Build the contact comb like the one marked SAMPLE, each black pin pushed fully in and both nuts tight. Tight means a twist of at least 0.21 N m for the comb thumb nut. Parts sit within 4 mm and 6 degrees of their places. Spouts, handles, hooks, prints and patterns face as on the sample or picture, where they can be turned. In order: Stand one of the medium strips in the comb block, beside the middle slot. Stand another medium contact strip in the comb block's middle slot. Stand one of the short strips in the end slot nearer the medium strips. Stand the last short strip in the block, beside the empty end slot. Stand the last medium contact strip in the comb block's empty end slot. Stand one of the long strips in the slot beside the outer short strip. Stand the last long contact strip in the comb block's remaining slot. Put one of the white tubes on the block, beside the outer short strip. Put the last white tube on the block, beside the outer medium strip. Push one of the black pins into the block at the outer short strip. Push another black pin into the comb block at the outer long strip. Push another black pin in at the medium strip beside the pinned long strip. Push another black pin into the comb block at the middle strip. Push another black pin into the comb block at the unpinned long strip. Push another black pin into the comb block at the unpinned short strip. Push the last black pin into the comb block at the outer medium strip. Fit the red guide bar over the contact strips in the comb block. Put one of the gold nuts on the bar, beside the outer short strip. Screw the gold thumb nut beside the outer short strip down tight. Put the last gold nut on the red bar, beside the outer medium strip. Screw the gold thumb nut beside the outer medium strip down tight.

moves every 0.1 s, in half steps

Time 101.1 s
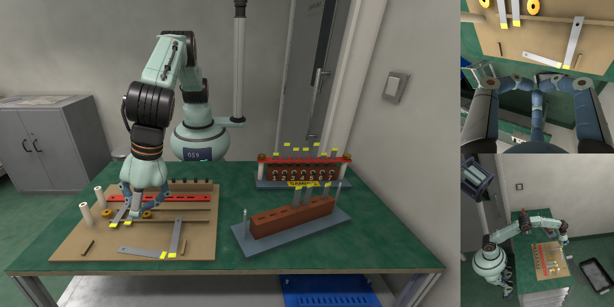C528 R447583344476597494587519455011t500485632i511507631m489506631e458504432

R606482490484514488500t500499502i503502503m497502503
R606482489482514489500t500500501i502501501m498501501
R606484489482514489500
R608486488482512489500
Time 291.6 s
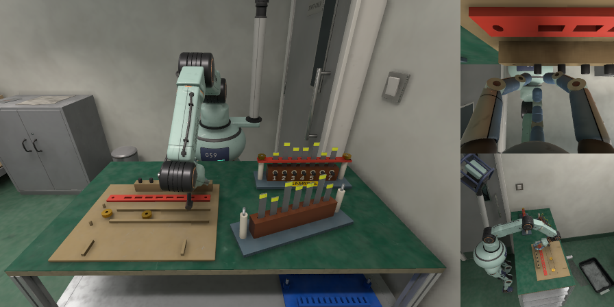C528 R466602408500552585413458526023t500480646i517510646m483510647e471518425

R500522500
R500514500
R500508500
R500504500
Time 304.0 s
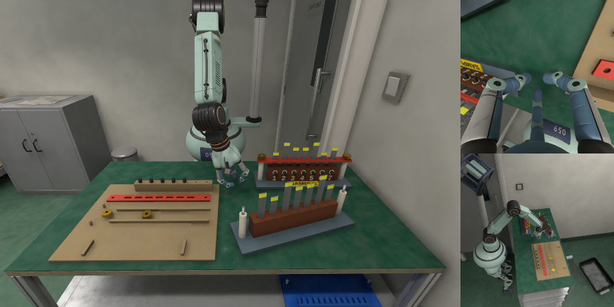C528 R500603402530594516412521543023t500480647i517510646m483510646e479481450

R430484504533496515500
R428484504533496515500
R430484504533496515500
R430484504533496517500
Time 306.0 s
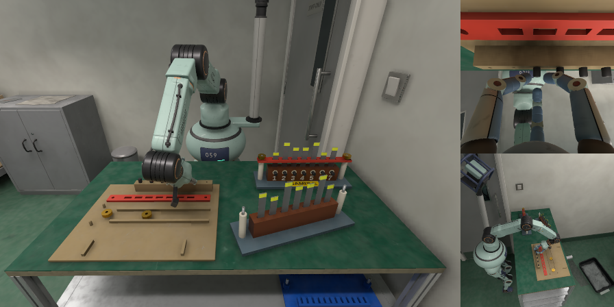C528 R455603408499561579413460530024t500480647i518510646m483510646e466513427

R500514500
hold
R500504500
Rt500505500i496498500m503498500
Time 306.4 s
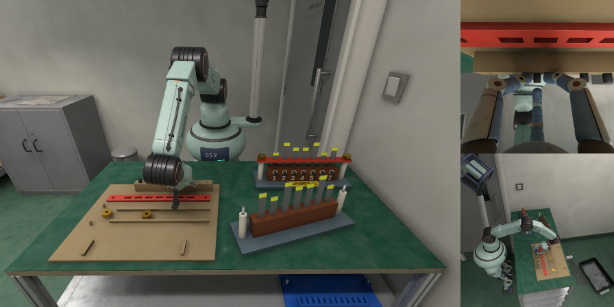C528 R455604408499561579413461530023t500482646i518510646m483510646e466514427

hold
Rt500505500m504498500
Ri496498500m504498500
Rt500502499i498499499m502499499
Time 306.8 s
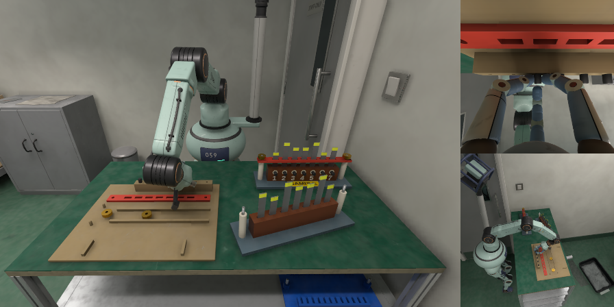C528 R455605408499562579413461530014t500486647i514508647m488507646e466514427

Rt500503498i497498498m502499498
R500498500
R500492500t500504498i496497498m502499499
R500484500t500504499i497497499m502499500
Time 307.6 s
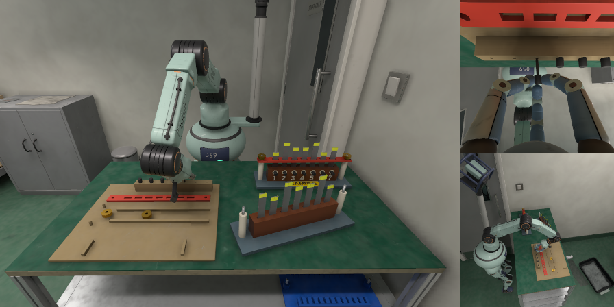C528 R455596408499562579413461530010t500487646i513509646m491506645e466510429

R500474500
R500492500
hold
hold
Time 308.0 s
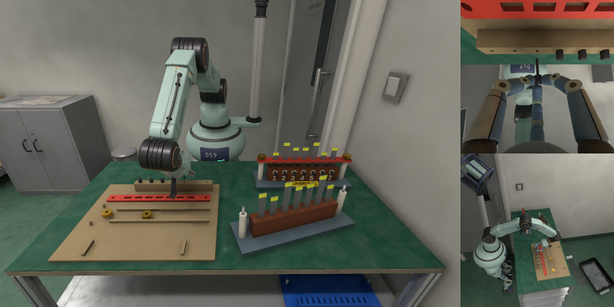C528 R455594408500562579413461531010t500487646i513509646m491506645e466508430

R510492498494498499500
R521484494485498496500
R535488492477496494500
R545496490470496493500t500502499i496496498
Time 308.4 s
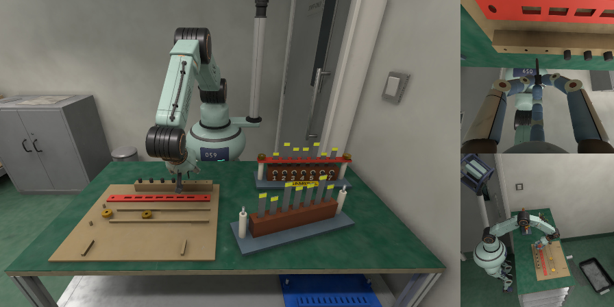C528 R461593406500571570411468533010t500487646i513509646m491506645e469502433

R557502489466496491500
R565504487464496492500
R571506486464496492500
R571506486466496489500t500504498i496495497m501499499
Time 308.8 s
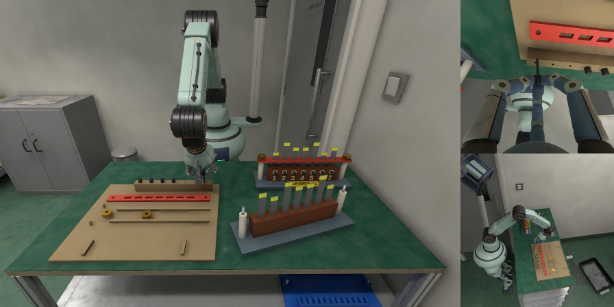C528 R474594403502586552409480536010t500487646i513508646m491506645e475490441

R573508488466496489500t500505498m502499499
R575508488464496492500i495494497
R573510490464498492500m502499499
R573510490464498492500t500505498
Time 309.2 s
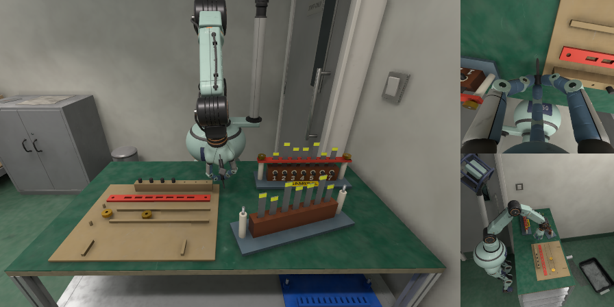C528 R492597400508597525407498537009t500487646i512508646m492505644e481482449

R573510490464496492500
R571510490464496490500
R567512491464496490500
R567510489464496490500
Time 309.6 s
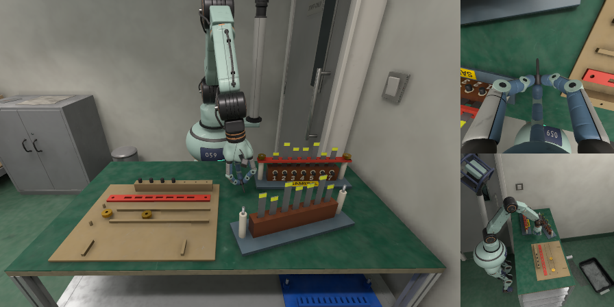C528 R508600397514599498406514532009t500487646i512508646m492505644e486476456

R571510488464496490500
R571510488466496491500
R577508487464496492500
R581506487464494490500
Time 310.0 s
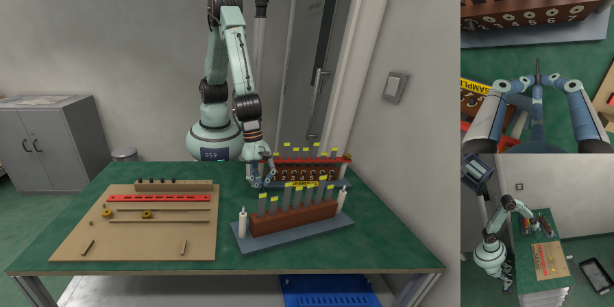C528 R525602393521594473407527523009t500487646i512508646m492505644e492474460

R565506489471496495500i495493497
R549506492478498500500
R541504491480500501500
R545504490478500500500
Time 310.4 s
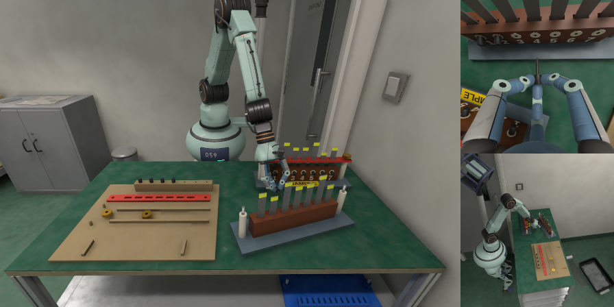C528 R535603391522588457407532517008t500487647i512508646m492505644e498476460

R553504491474500502500
R553508491473502507500
R541518493477502506500
R528522495484500503500
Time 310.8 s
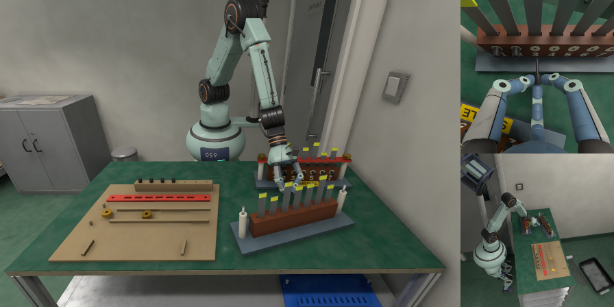C528 R546606389519579442406531512008t500487647i512508646m492505644e507480459

hold
R504502499
hold
R500500500
R499502494500502500500
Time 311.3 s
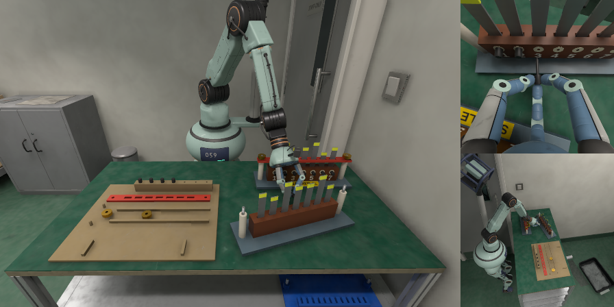C528 R547607388519578440406531511008t500487647i512508646m492505644e509481458

R503502483504506501500
R507502479506508501500
R506502485
R503502491
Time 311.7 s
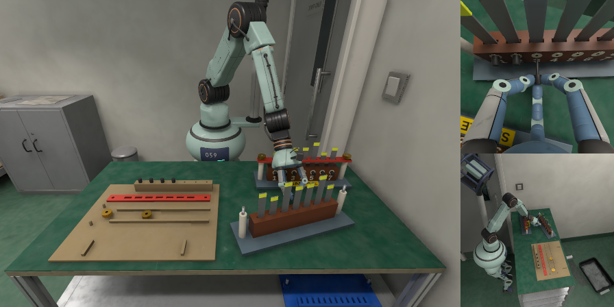C528 R548607385516580442406530515008t500487647i512508646m492505644e510483457

R501500494
R501500494
R501500494
R503500493
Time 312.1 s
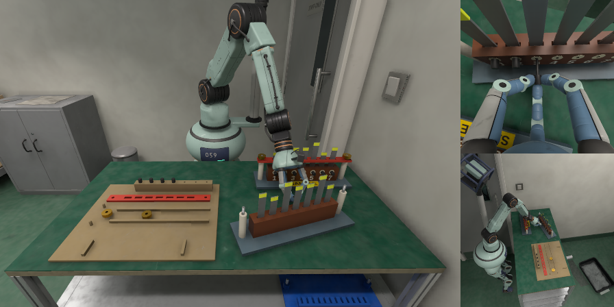C528 R548607384516580442406530515008t500487647i512508646m492505644e510483456

R503500491
R503500491
hold
hold
Rt500506497i496491496
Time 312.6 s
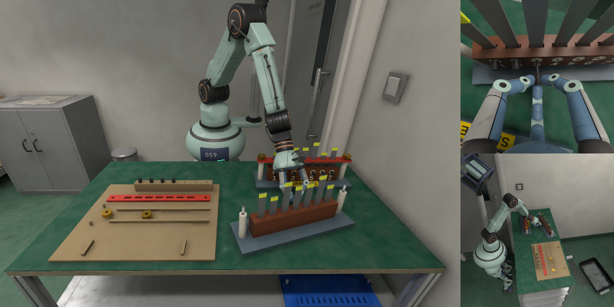C528 R548607383516580442406530515008t500488646i512508646m492505644e510484456

R501498496t500509496i492489494m506496497
R503496495t500509495m506495496
hold
Ri492488494
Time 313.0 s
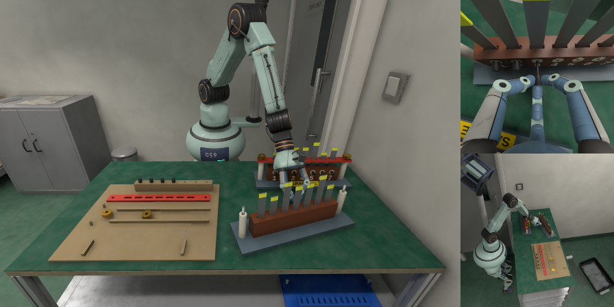C528 R548607383516580442406530515007t500488646i512508646m492504643e510484456

R503500491
R502500489
R504500487
R504500485
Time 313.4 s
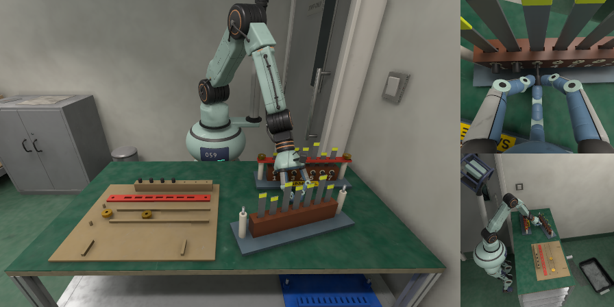C528 R549607382516580442406530515007t500488646i511508646m492504643e511484456

R504500485
R505500483
R505500483t500509496m506497497
R505500483
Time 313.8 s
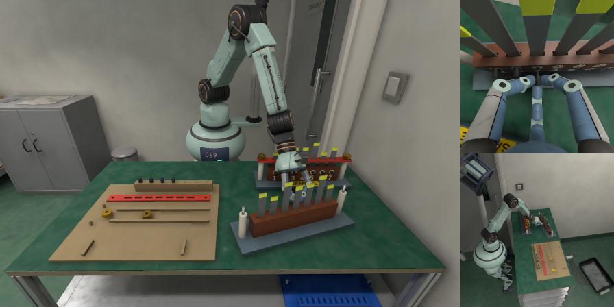C528 R549607380516580442406530515007t500488646i511508646m492505643e511485455

R505500483
R505500483
R505500483i493487493
R505500483500500502500
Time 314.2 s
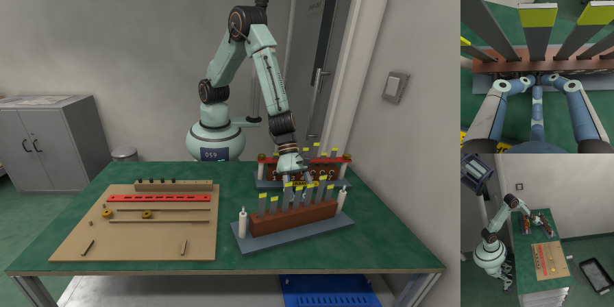C528 R550607378516580442406530515007t500488646i511508646m492505644e511486454

R505500483
R505500483
R504500485
R504500485
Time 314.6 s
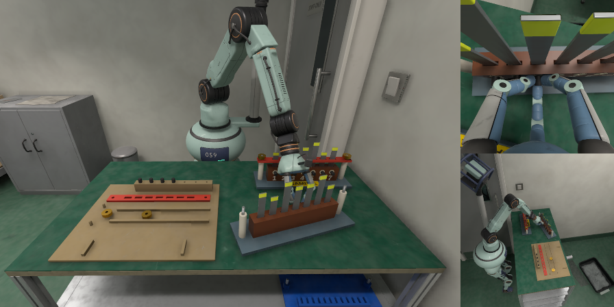C528 R551607377516580443406530515007t500489646i511508645m492505644e511486453

hold
hold
R501500492
R499500494
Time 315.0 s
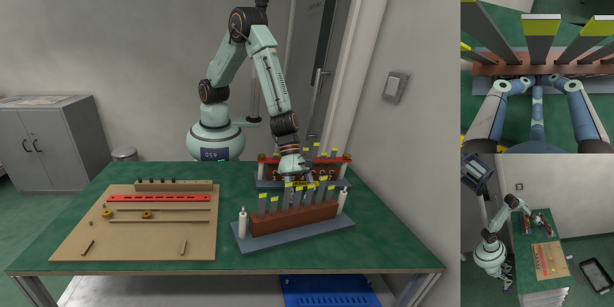C528 R551607376516580443406530515007t500488646i512508645m492505643e511486453

hold
hold
hold
R501500496
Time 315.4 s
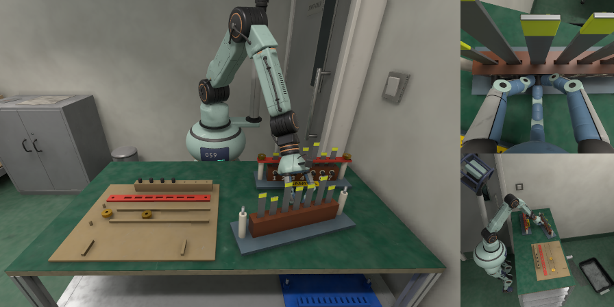C528 R551607376516580442406530515007t500488646i512508645m492505643e511486453

hold
hold
hold
hold
hold
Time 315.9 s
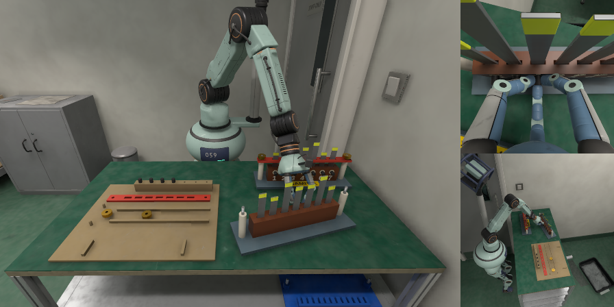C528 R551607376516580442406530515007t500488646i512508645m492505643e511486453

R500500500
R498500502t500506497i494493496m504498498
Rt500502499i498497499m501500500
Rt500499500i501501500m499501500
Rt500498500i503502500m497502501
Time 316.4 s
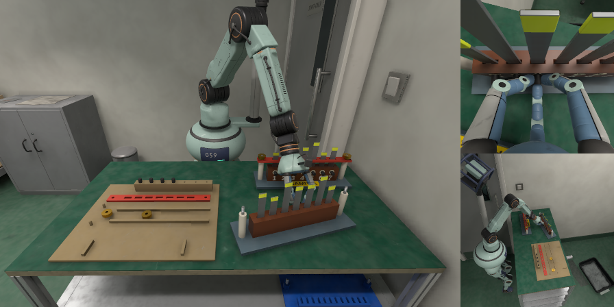C528 R550607376516580442406530515010t500486647i513508646m492505643e511486453

Rm497502500
hold
Ri499500500
Rt500499500i498499500
R500500502t500499499
R497498509
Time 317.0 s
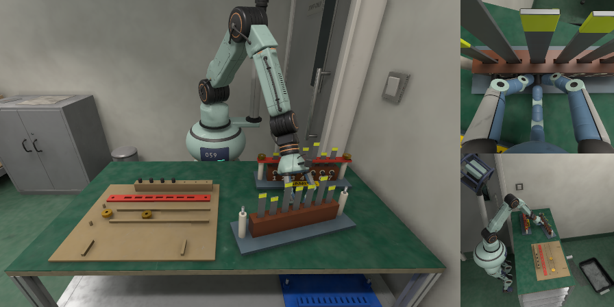C528 R550607376516580442406530515013t500485646i514509646m490506644e511486454

R494498515
R495496519
R495496517t500499501i501500500m499501501
R496498511t500498501m497502502
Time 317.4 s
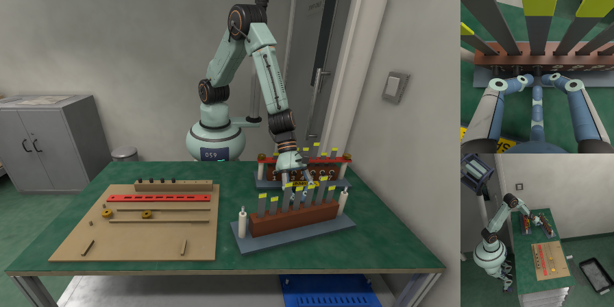C528 R549606380516580442406530515013t500484646i513509646m490506644e511484455

Ri502500501m496502503
Rm496502502
Rt500505500i497498501m502499501
Rt500505500
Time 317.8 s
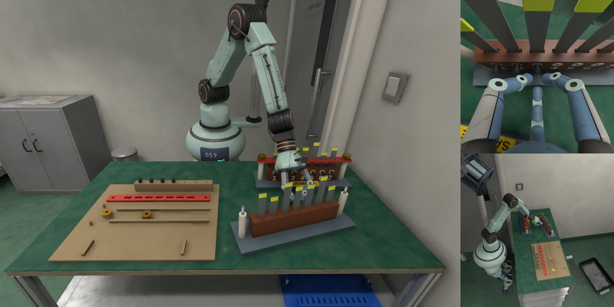C528 R549606381516580442406530515018t500483647i515509647m486508646e510484456

Rt500505500i495497500
Rt500505500i495497500m504497500
Rt500505500i495497500
Rt500505500i495497500m504497500
